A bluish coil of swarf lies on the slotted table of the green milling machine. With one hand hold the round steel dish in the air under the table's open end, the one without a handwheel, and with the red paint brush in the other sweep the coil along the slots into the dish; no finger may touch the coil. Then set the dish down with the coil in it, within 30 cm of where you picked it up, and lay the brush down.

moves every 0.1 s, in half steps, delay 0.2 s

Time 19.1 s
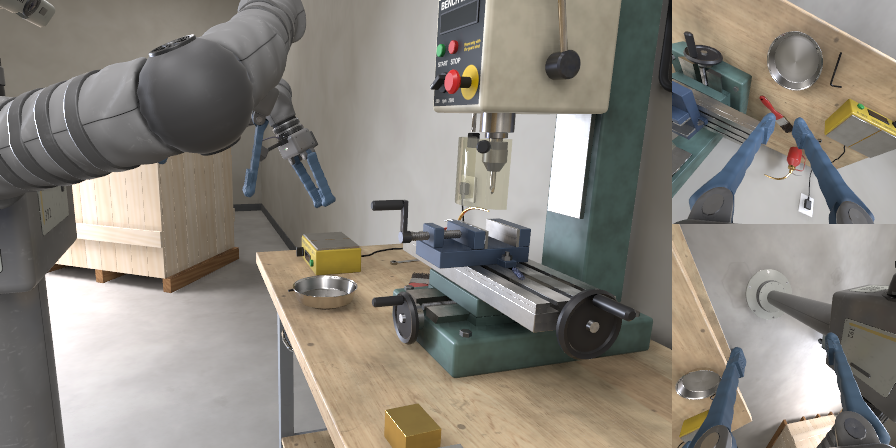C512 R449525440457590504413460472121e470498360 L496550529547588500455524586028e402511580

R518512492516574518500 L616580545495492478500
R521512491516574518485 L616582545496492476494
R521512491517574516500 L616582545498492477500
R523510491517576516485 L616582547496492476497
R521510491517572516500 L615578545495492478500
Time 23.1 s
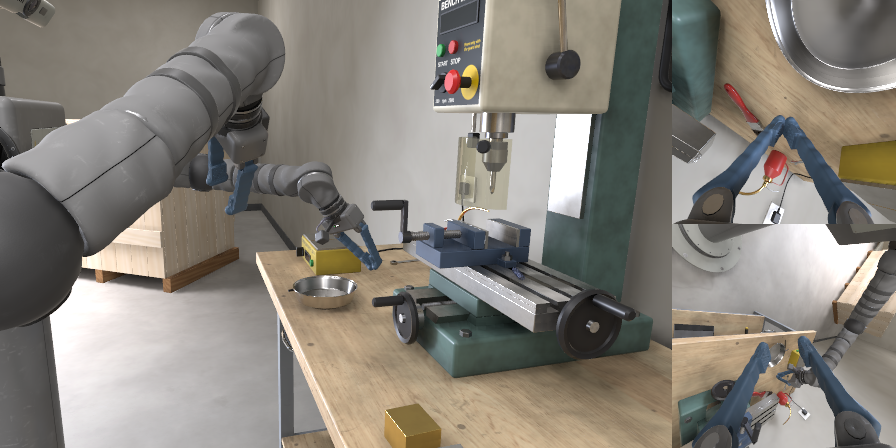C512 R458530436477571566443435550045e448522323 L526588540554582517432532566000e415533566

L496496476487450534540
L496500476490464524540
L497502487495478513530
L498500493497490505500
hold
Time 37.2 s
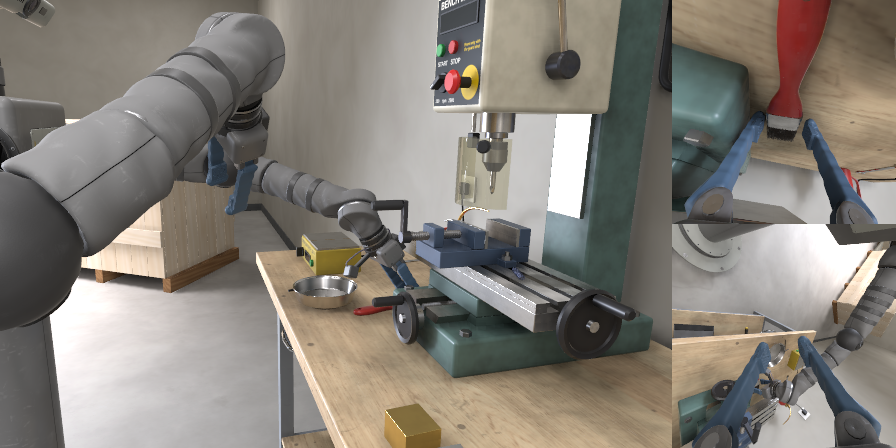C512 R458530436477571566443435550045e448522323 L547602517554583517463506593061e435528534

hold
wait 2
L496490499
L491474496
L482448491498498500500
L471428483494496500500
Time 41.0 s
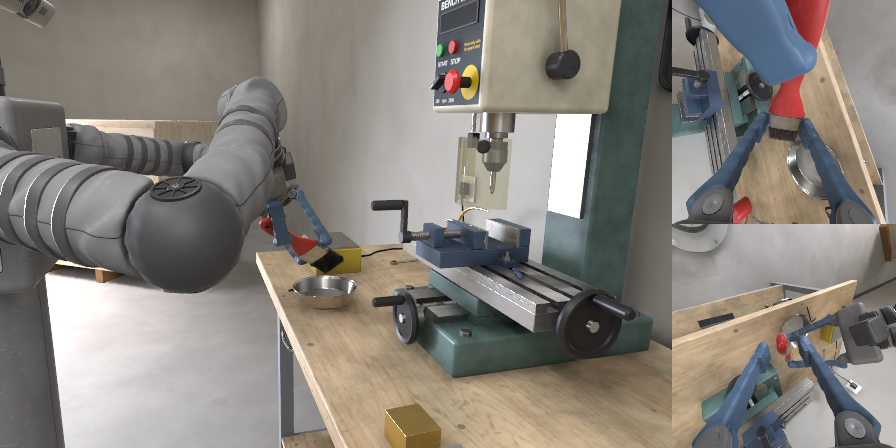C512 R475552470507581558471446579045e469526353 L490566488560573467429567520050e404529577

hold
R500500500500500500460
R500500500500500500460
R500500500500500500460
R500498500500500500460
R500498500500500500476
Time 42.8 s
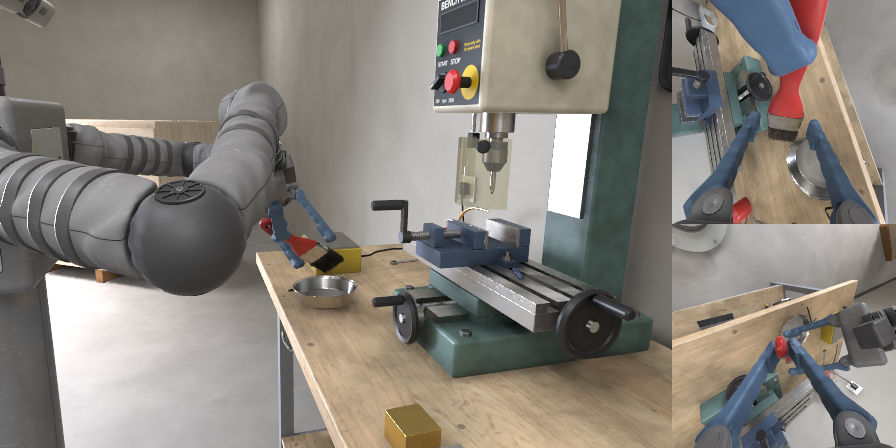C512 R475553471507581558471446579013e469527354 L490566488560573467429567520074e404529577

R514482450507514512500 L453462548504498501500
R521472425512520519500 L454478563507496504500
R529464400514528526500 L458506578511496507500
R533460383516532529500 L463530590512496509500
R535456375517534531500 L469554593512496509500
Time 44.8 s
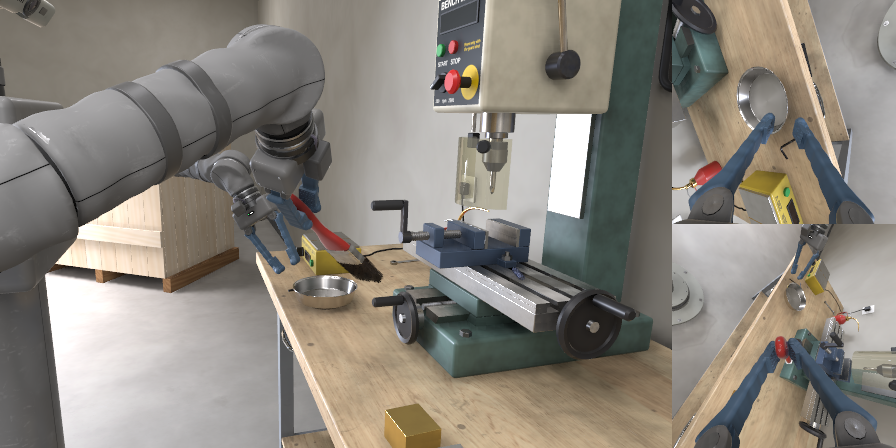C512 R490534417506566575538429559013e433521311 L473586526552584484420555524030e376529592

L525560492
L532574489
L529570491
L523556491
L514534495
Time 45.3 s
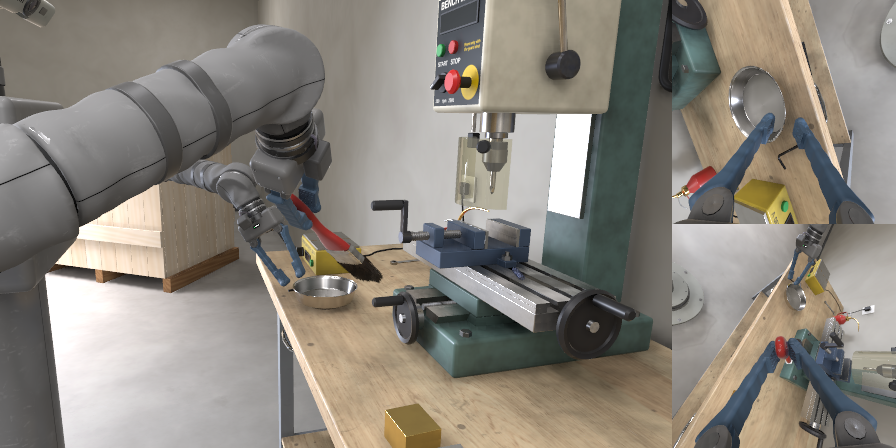C512 R490534417506566575538429559013e433521311 L477595525552584484420555525030e379532590

L507520498
hold
hold
hold
L502500500500500500470
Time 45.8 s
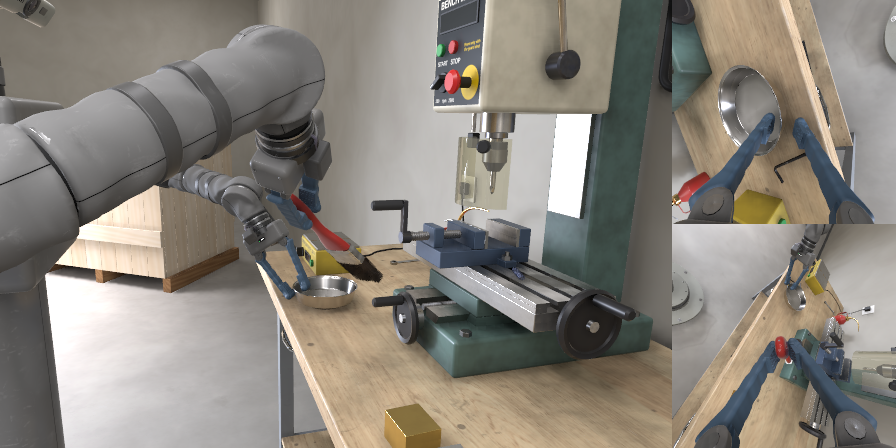C512 R490534417506566575538429559013e433521311 L479601524552584484420555524030e382536588

hold
hold
hold
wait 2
L498500500
hold
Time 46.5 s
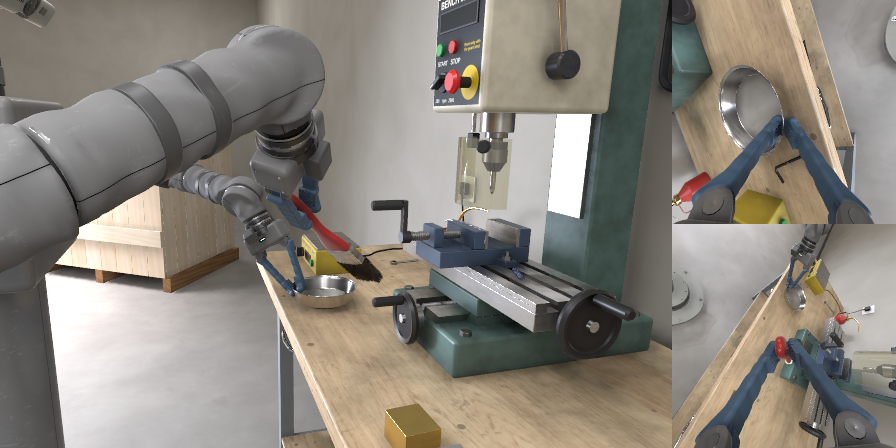C512 R490534417506566575538429559013e433521311 L479601524552584484420555525004e382536588

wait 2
R508496502 L499492498
R522494503502502500500 L500484492
R546488505501506502500 L502466474
R568482507503510505500 L506450452
R590476510504514507500e561508544 L505436423499502498500
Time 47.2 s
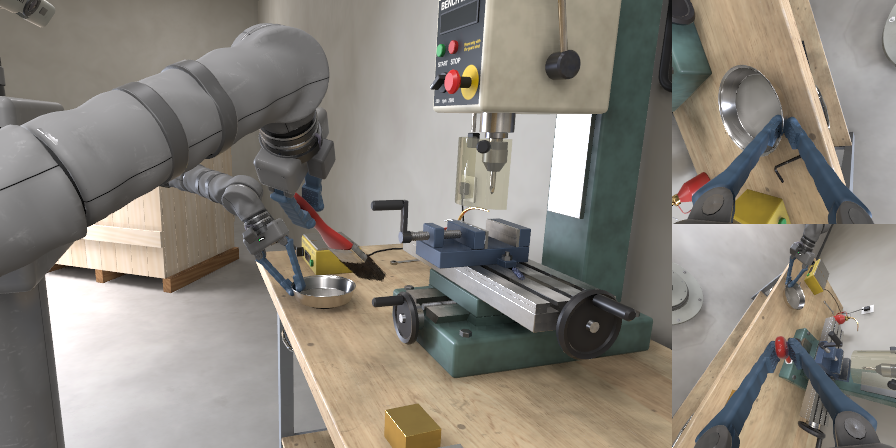C512 R492533418507566575539429559013e434522312 L479600524552584484419554524004e382536588

R604472512504516509500e567504554 L504428400
R612468513504516509500e571498561 L502424383
R616468514504518509500 L502422375499502498500
R616468514504518507500 L501422372
R616468514504518507500 L499422372
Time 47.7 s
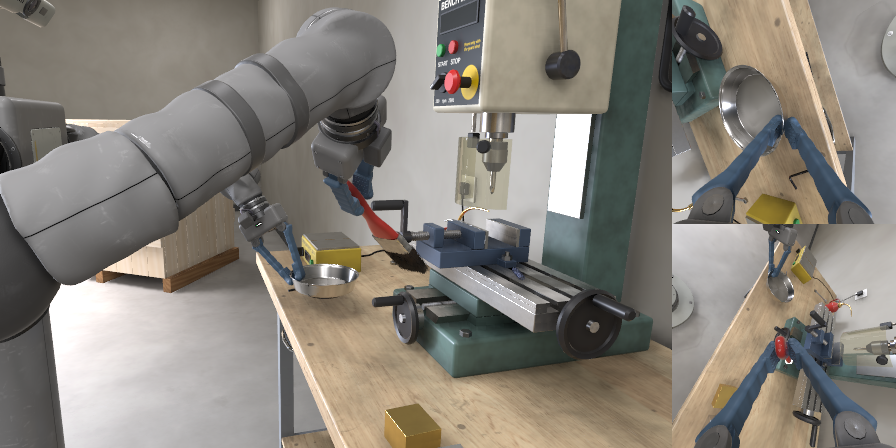C512 R510528420509565576548431554013e446523321 L480587507552584484420554525004e393533584

R616468514504518507500 L499422370499504498500
R616468514504518509500 L501424370
R615472516504516507500 L508434368
R610476521502516507500 L517444366
R603484532503512505500 L528462363499502498500
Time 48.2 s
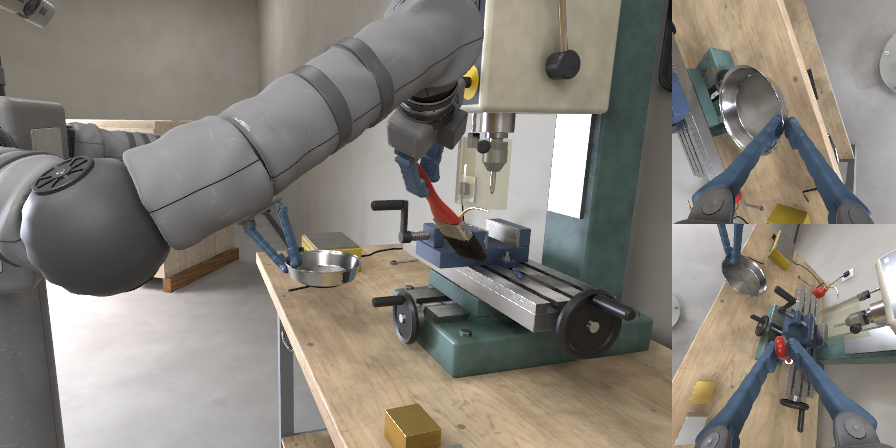C512 R533522423513563576558433546013e459520335 L480572481552584483420555526004e412525571

R593492542501510502500 L540478364
R582504553 L554494367499504498500
R570512557500504500500 L566504374
R557514553 L582514386
R543510544 L595522398
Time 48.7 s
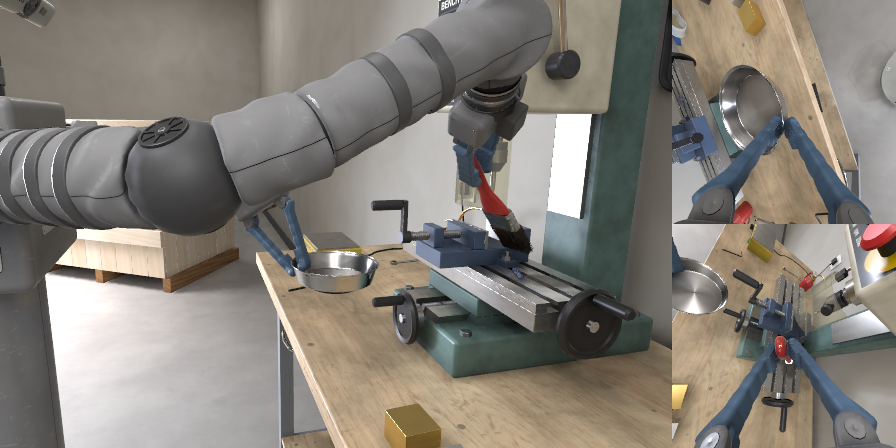C512 R552520430516563576563435541013e469514353 L487567454551584482420554527004e430519548

R526508527 L607530409e533528385
L615534417e527534385
L617540428499502496500e519524389
L615542442e514514394
L611544460
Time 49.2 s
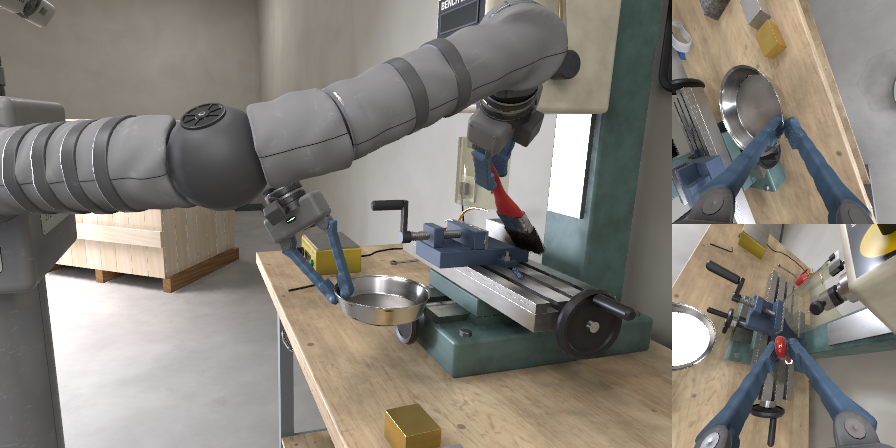C512 R559522437516563576564435541013e473510366 L507572434551584482420554528004e439522524

L603544474
L584538486
L562530493
L537516499
L520508503499502498500
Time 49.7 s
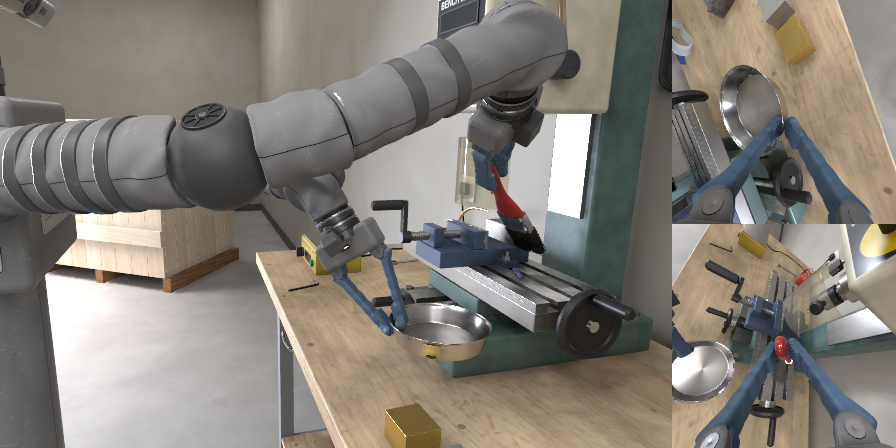C512 R559522437516563576564435541013e473510366 L527580426551584481421554528004e441525505

hold
hold
hold
L500498500500498498500
L500498500
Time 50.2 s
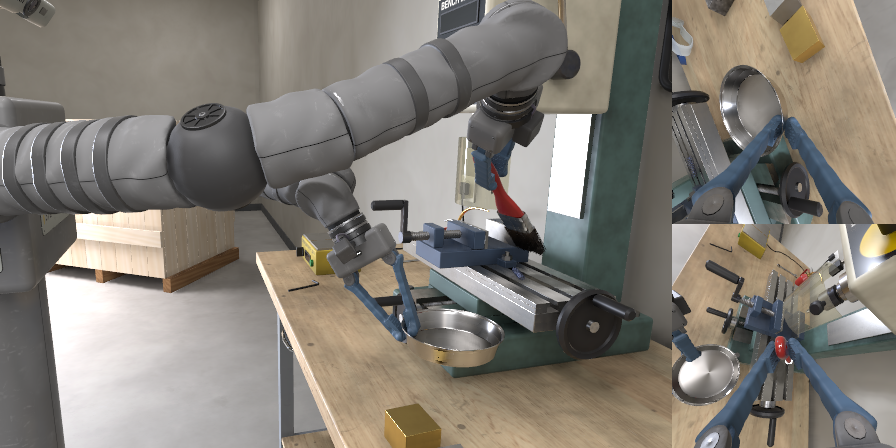C512 R559522437516563576564434541013e473510366 L530582426551584481421555529004e440527501

hold
hold
R504508499 L506498501
R506520500 L512498503
R509536498498500500500 L521498507
R511544499 L529498509
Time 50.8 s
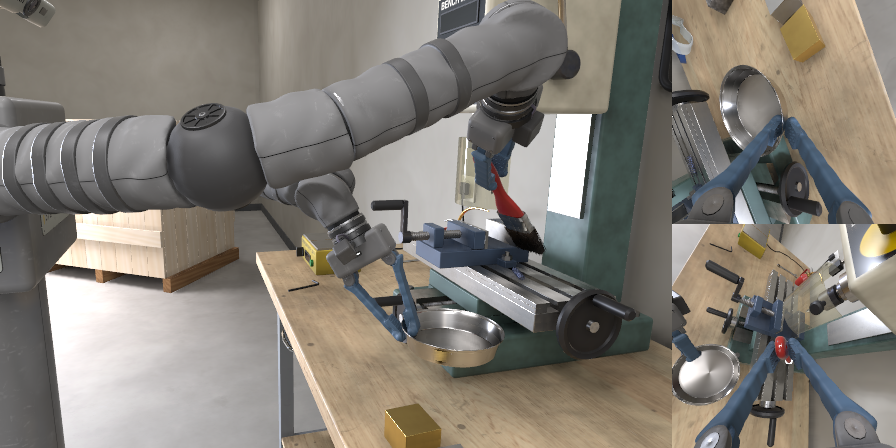C512 R560522437516563576564434541013e473510366 L530582426552584481421555528004e440527500

R507542498 L534498513
R503536497 L536498511
R492524490 L531498510
R482512481 L523498508
R471506468 L514498503
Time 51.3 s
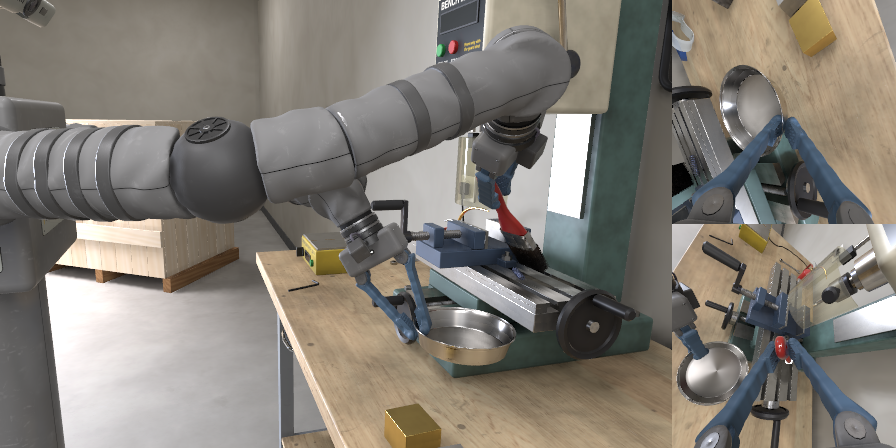C512 R561530436516564575564435541013e474514366 L536582428551584481421555528004e440526497

R463502460 L508498502
R458500454500500500500
R454500453
R454500453
R456500454
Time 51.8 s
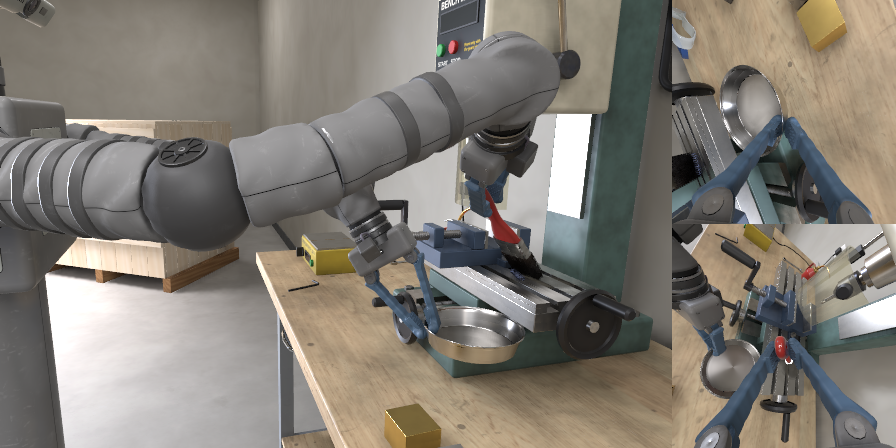C512 R556531431517563575563434541013e470518356 L539582429552584481421555528004e440526494

R460500455
R461500459
R464498462
R467496467
R474484473
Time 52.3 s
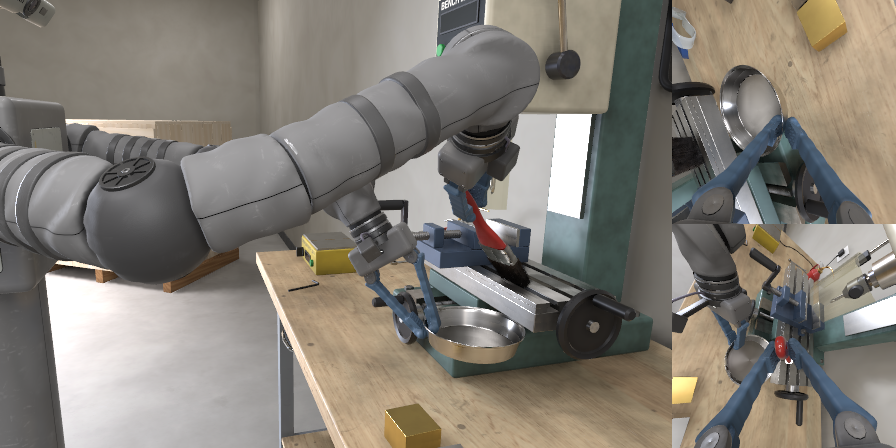C512 R547531421517563575563434541013e464521344 L539582429552584481421555528004e440526494

R481472479
R485464486
R490468489
R495478495
hold
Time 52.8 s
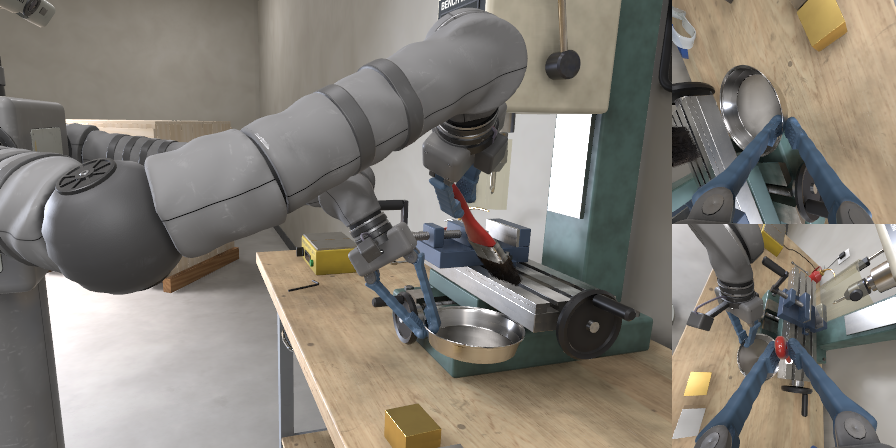C512 R542528416517564575563434541013e461521338 L539582429552584481421555528004e440526494

hold
hold
hold
R511500505
R526500511
R550498523
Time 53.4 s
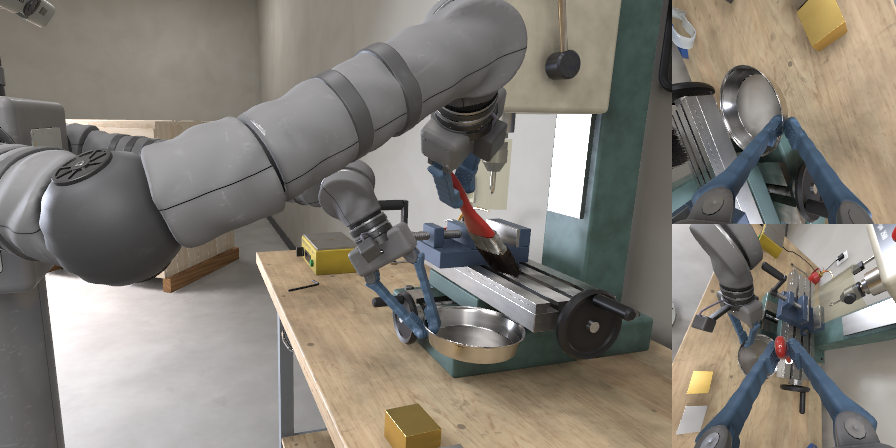C512 R542525416517564575563435541013e461519338 L539582429552584481421555528004e440526494

R569498529
R570496532
R561496528
R539498516
hold
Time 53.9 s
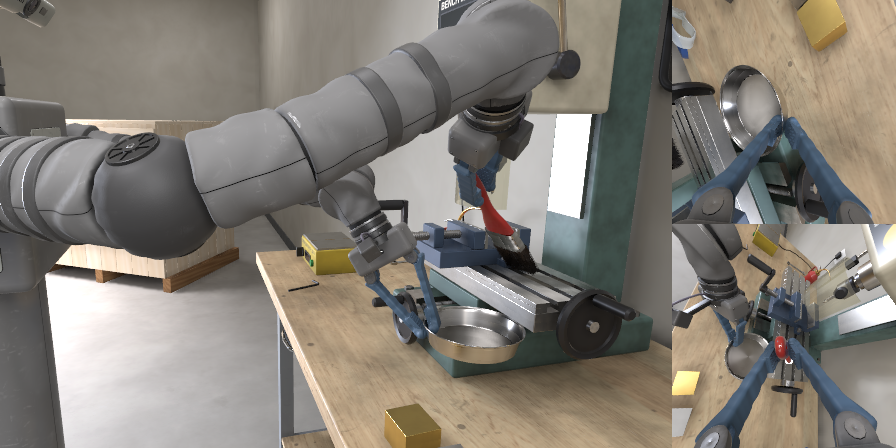C512 R551525420516563576563435541013e467516348 L539582429552584481421555528004e440526494

hold
hold
hold
R493500513502506499500
R483504527504510499500
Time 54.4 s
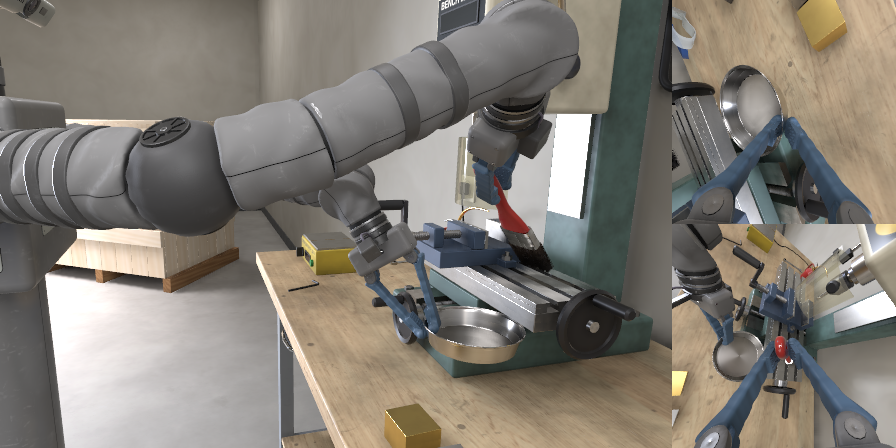C512 R556525422517564575563435541013e469514354 L539582429552584481421555528004e440526494

R467506550506520500500
R454508567509526498500
R446510577511532499500
R441510580511534497500
R444512575511530499500
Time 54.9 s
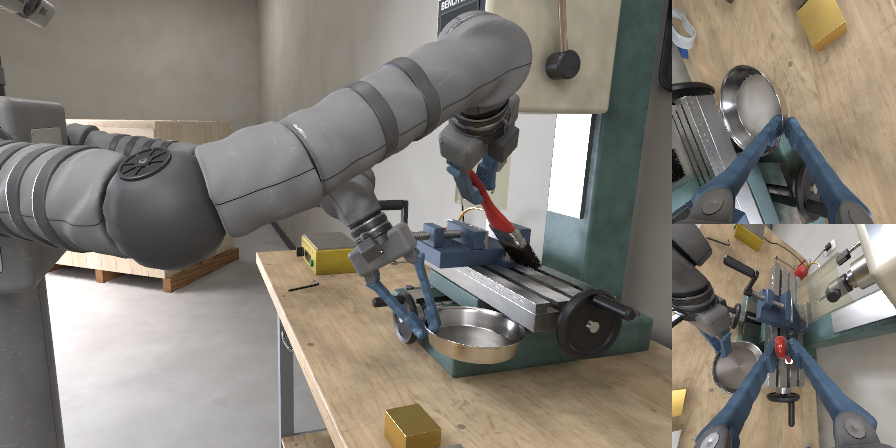C512 R551526429526562574567433532013e467520348 L539582429552584481421555528004e440526494

R453516567509524498500
R466520545506514500500
R479520528
R489514512
hold
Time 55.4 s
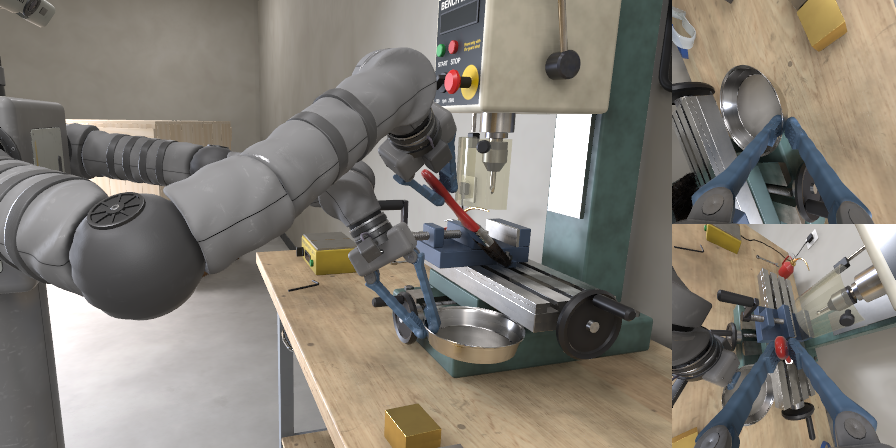C512 R542529442540557572570431516013e463528342 L539582429552584481421555528004e440526494

hold
hold
R500504500
R500508500
R500514500
R498516500
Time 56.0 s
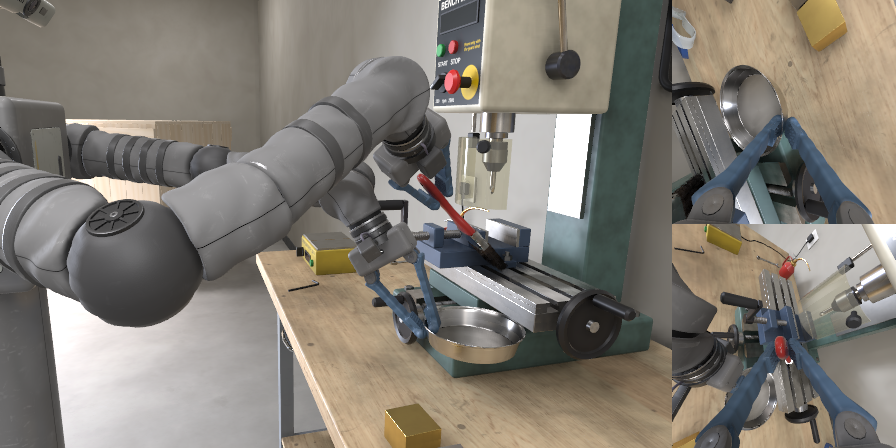C512 R541531443540557572570431515013e462529342 L539582429552584481421555528004e440526494

R498514500
R498512500
hold
R500508500
hold
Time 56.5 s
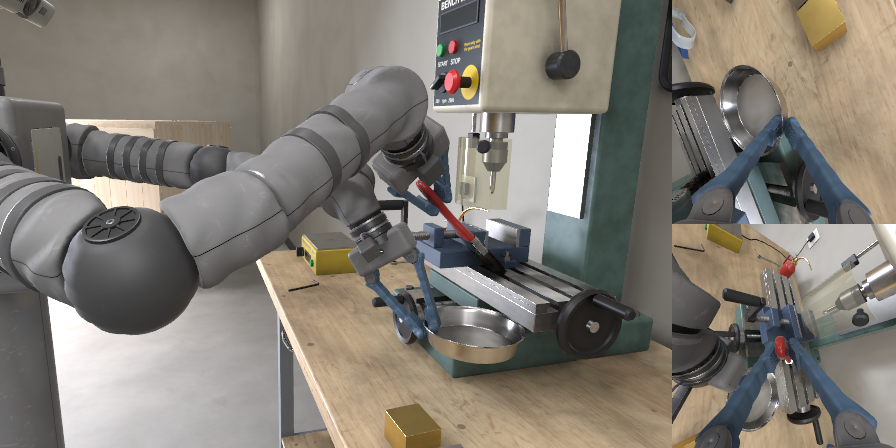C512 R541533443540556572570430515013e462530341 L539582429552584481421555528004e440526494

hold
R498506500
R496506499
hold
hold
hold
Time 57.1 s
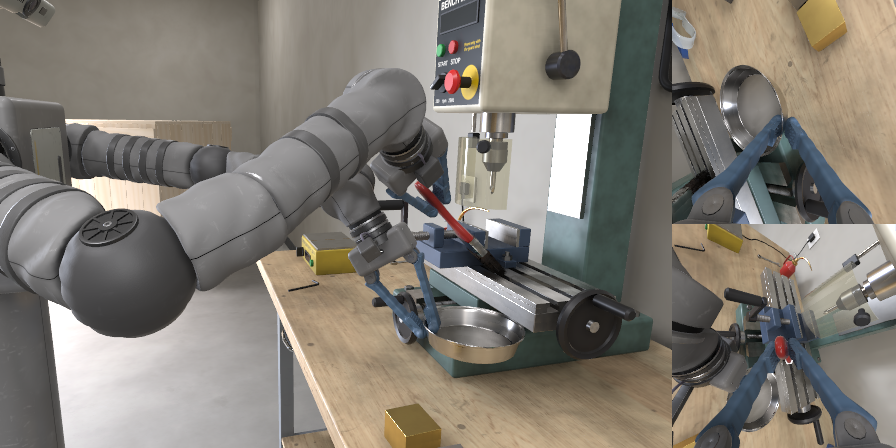C512 R540534443540556572570430515013e461531341 L539582429552584481421555528004e440526494

R498502500
R496504499
hold
hold
R498502500
hold
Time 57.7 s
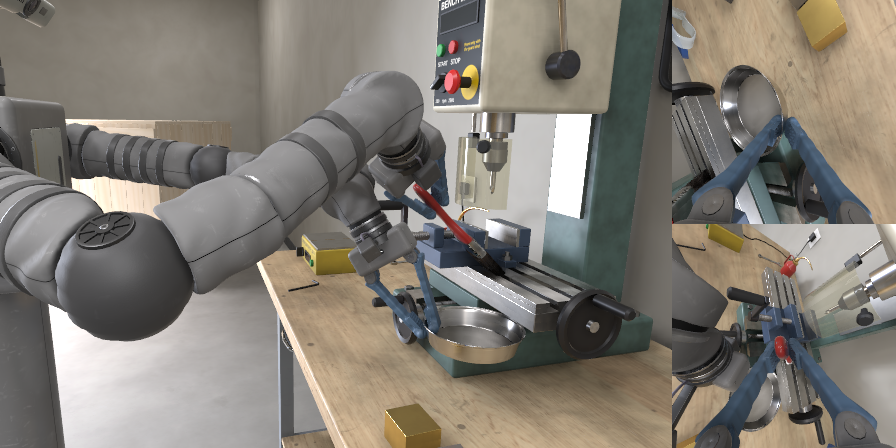C512 R540535443541556572570430515013e461531340 L539582429552584481421555528004e440526494

hold
R501500496
R502500492
R505500487
R507500481
R508500475
R510502469
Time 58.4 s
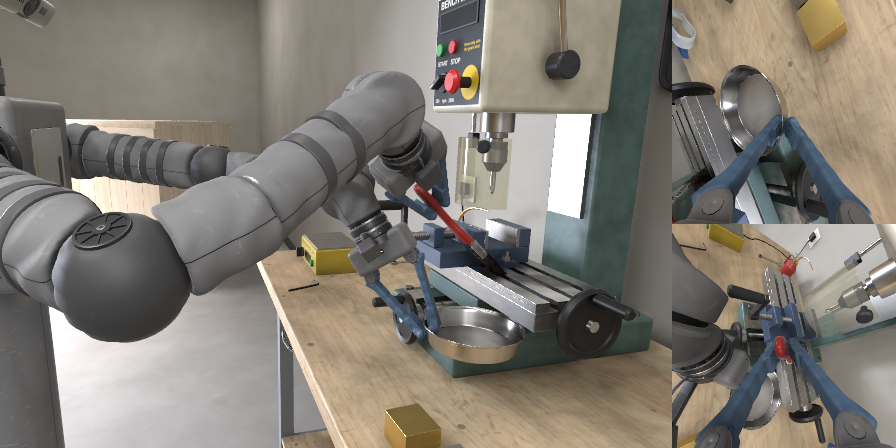C512 R540535442540556572570430515013e461531340 L539582429552584481421555528004e440526494

R511502466
R512502460
R514502454
R514502452
R514502452
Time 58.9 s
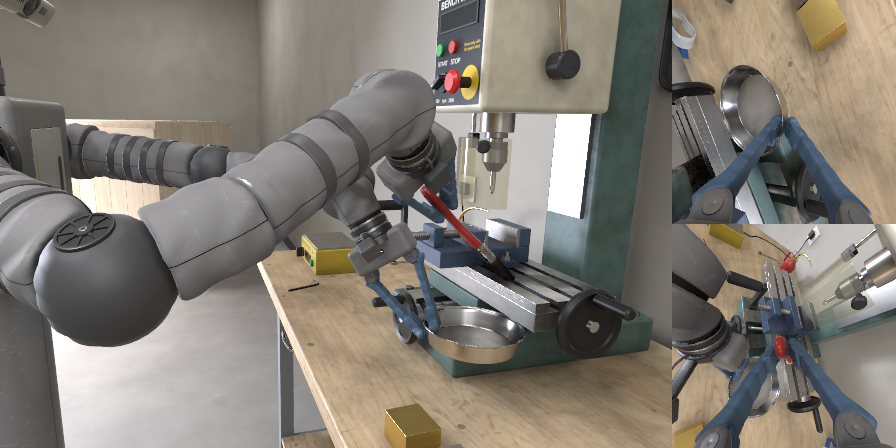C512 R542535435540556572570430515013e459531337 L539582429552584481421555528004e440526494

R514500452
R516500451
R516500452
R512500460
R510500467
